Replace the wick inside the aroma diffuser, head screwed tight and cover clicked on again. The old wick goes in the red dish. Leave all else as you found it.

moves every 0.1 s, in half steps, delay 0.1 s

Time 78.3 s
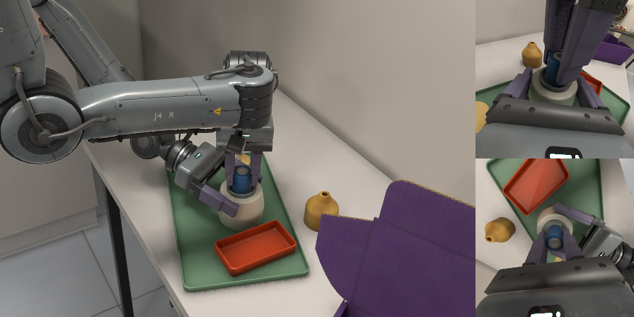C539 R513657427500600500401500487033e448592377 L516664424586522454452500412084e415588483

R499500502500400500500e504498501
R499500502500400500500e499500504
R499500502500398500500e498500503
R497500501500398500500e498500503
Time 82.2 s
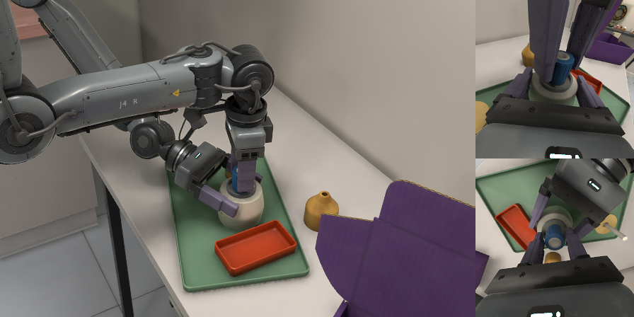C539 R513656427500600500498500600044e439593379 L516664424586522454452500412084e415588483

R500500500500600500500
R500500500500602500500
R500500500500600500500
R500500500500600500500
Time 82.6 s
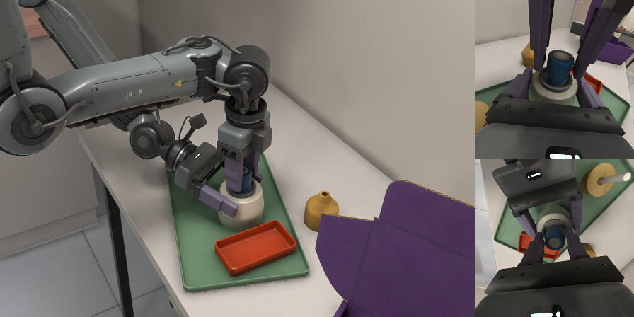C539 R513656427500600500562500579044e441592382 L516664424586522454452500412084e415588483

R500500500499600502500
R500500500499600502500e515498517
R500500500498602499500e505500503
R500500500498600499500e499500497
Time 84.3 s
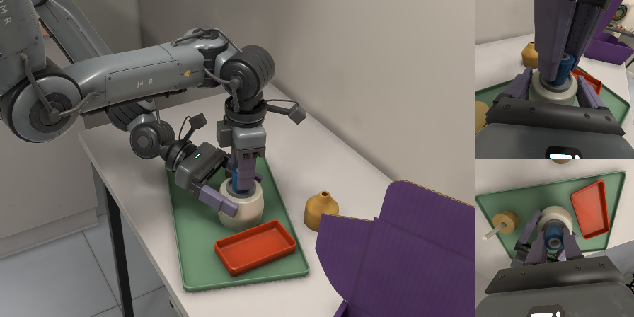C539 R513656427500600500528500404033e444592387 L516664424586522453452500412084e415588483

R500500500500422500500
R500500500500406500500
R500500500500400500500
R500500500500398500500
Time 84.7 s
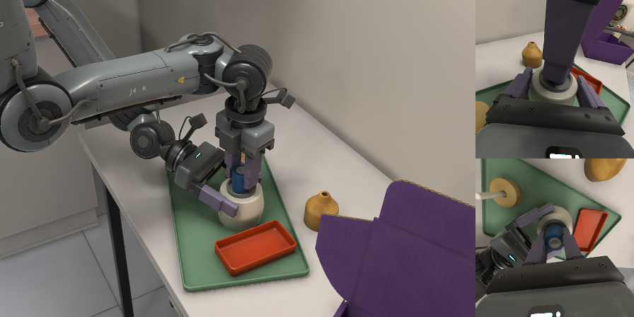C539 R513656427500600500580500440033e442592383 L516664424586522454452500412084e415588483

R500500500500400500500
R500500500500400500500
R500500500500398500500
R500500500500400500500
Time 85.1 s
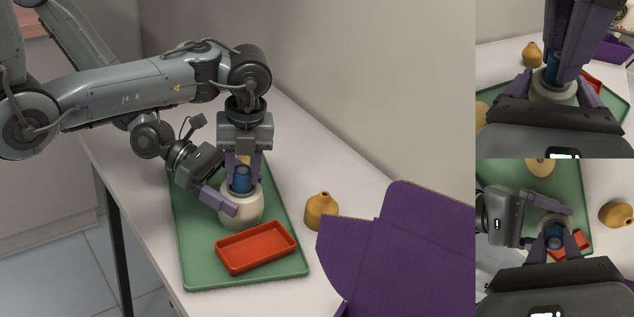C539 R513656427500600500597500524033e439592378 L516664425586523454452500412084e415588483

R500500500500400500500
R500500500500400500500
R500500500500398500500
R500500500500398500500
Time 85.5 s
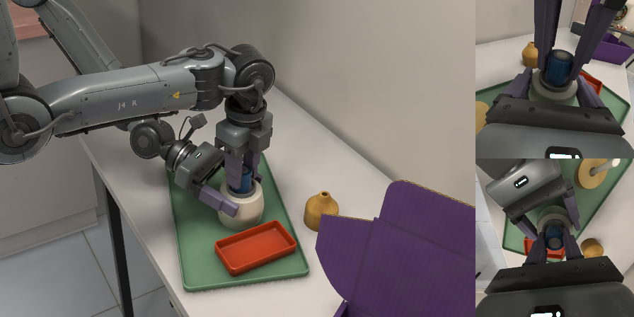C539 R513656427500600500561500580033e438592377 L516664425586523454452500412084e415588483

R500500500500400500500
R500500500500400500500
R500500500500400500500
R500500500500400500500
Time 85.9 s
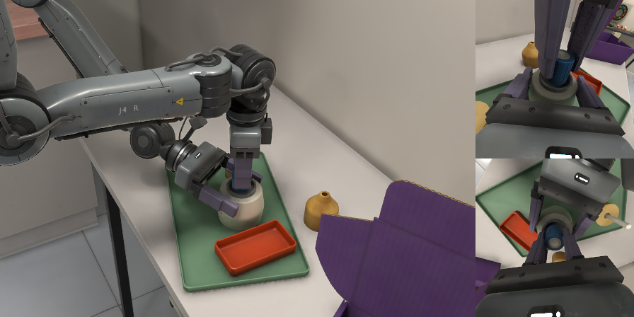C539 R513656427500600500487500599033e438592376 L516664425586523454452500412084e415588483

R500500500500398500500
R500500500500398500500
R500500500500400500500
R500500500500400500500
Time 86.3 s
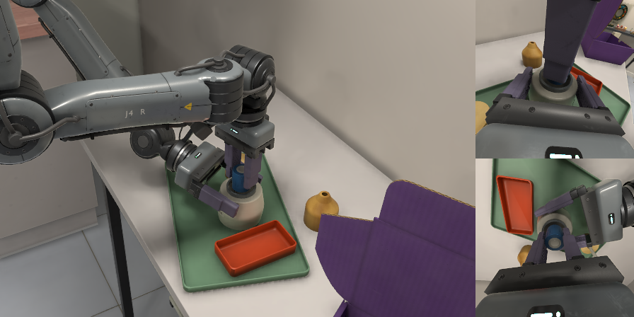C539 R513656427500600500420500561033e439592377 L516664425586523454452500412084e415588483

R500500500500400500500e524500504
R500500500500398500500
R500500500500398500500
R500500500500400500500
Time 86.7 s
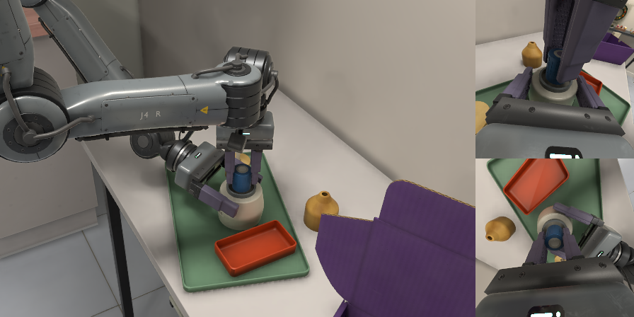C539 R513656427500600500401500486033e444592378 L516664424586523454452500412084e415588483

R500500500500400500500
R500498500500400500500e515498506
R500498500500400500500e500500507
R500498500500400500500e495500507
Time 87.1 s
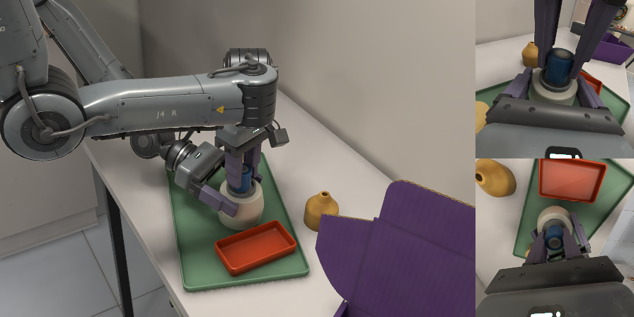C539 R513656427500600500439500421033e449592378 L516664424586523454452500412084e415588483

R500498500500400500500e498500503
R500498500500398500500e499498502
R498498499500398500500e498500503
R500500500500402500500e496500502
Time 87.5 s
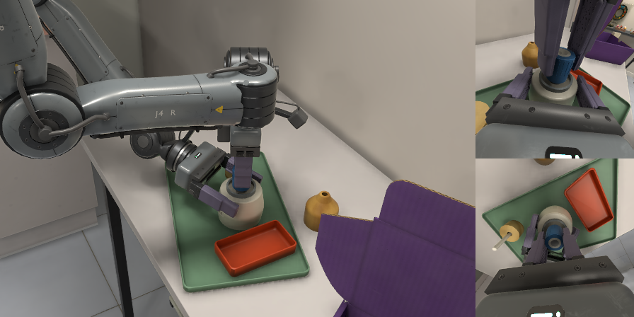C539 R513655427500600500513500401033e448592379 L516664424586523454452500412084e415588483

R500500500500420500500e496500502
R500498500500444500500
R500498500500470500500
hold
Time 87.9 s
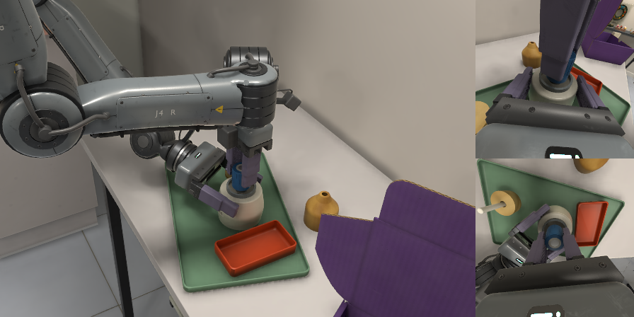C539 R513655427500600500561500421033e448592380 L516664424586523454452500412084e415588483

hold
hold
R500488500e481502514
R500472500500502500500e467500530
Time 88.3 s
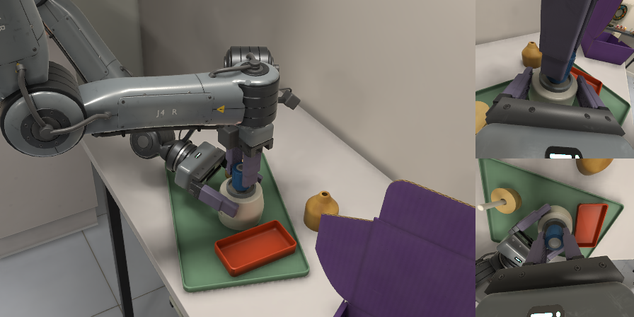C539 R513655427500600500563500422033e449592380 L516664424586523454452500412084e415588483

R496460499500508500500e458498546
R494454491498516499500e454498546
R474468470498526499500e439498521
R457486450500534500500e431498491
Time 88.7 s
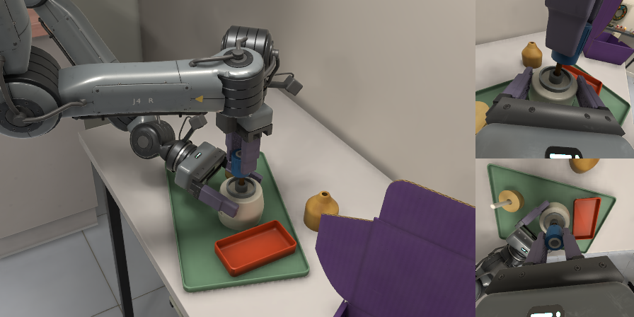C539 R511646425500600500555500417033e440592389 L516664424586522453452500412084e415588483

R445510435499538502500e429498465
R442528433500540500500e436500441
R446552441500542500500e457500407
R459570454500544500500e486496380
